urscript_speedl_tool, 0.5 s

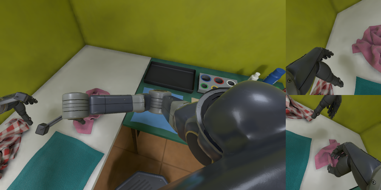R -270 507 265, 1 100 0, -70 1 72, 32, tips 15 23 124, 21 70 125, 4 70 125, -13 71 122, -28 73 109. L -472 479 284, 0 100 0, 35 0 -94, 95, tips 15 8 124, 21 -102 126, 4 -101 126, -13 -102 121, -27 -98 106. Base. Head -35 52. Camera 1411, 0 79 61, 100 0 0

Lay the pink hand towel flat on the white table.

speedl(in_tool([0.055, -0.006, 0.001, 0.00, 0.00, -0.06]), a=5) # right
rq_move(169) # right
set_thumb([0.000, 0.000, 0.000]) # right
set_index([0.000, 0.000, 0.000]) # right
set_middle([0.000, 0.000, 0.000]) # right
set_ring([0.000, 0.000, 0.000]) # right
set_little([0.000, 0.000, 0.000]) # right
speedl(in_tool([-0.001, 0.000, 0.000, 0.00, 0.00, 0.00]), a=5) # left
rq_move(2) # left
set_thumb([0.000, 0.000, 0.000]) # left
set_index([0.000, 0.000, 0.000]) # left
set_middle([0.000, 0.000, 0.000]) # left
set_ring([0.000, 0.000, 0.000]) # left
set_little([0.000, 0.000, 0.000]) # left
set_base([0.013, -0.029, -0.059])
set_head([0.00, 0.00])
